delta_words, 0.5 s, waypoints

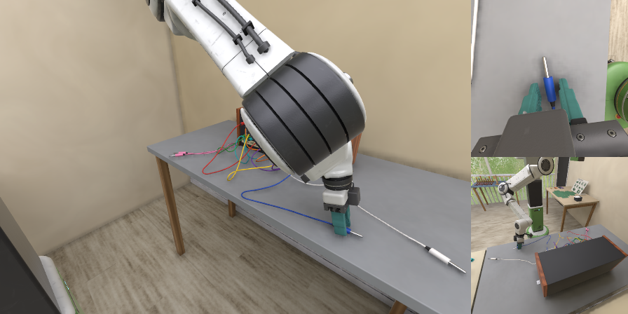R 273 433 435, 20 97 -16, -61 0 -79, 30. Base. Camera 1289, -2 45 90, 100 3 0

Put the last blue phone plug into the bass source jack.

R up 2 close 30 B500500500
